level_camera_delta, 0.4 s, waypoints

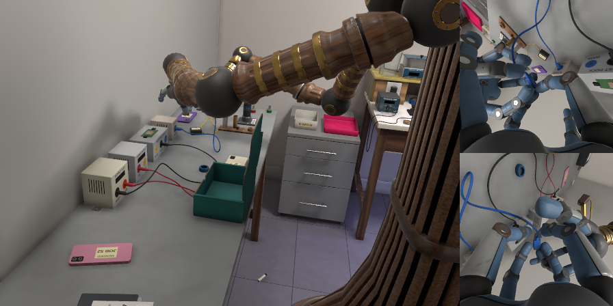R -83 468 1459, -54 52 -67, -61 -78 -11, 34, tips 0 -26 179, 26 0 179, 0 27 179, -26 0 179. L -122 466 1470, 11 64 76, -8 77 -63, 0, tips 0 11 163, 131 0 168, 0 -7 160, -115 0 177. Base. Camera 1465, 2 42 91, 100 -5 0

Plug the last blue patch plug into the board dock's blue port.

R499500498500503501502t500500500i500500500m499502501r500500500 L502501501500500501500t500491492i500500500m501506497r499500500 B500499500
